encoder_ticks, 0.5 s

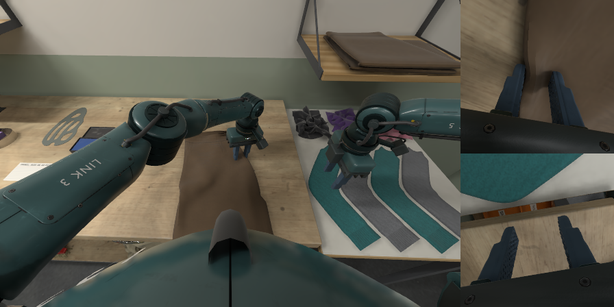R joints 106 61 -122 116 -91 71 142, 395 -277 763, 0 -1 -100, -100 -2 0, 46. L joints 80 -17 -120 27 107 -74 61, 550 -37 669, -3 9 -100, -29 95 10, 28. Torso joints 506. Base. Head 0 49. Camera 107 0 1185, 66 0 -75, 0 -100 0
3253,2741,661,3373,1010,2854,3668,46,2958,1855,683,2355,3268,1203,2741,28,506,0,0,2048,2048,2603

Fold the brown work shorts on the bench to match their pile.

3252,2741,661,3371,1011,2854,3666,46,2949,1847,685,2332,3268,1202,2729,18,506,0,0,2048,2049,2602
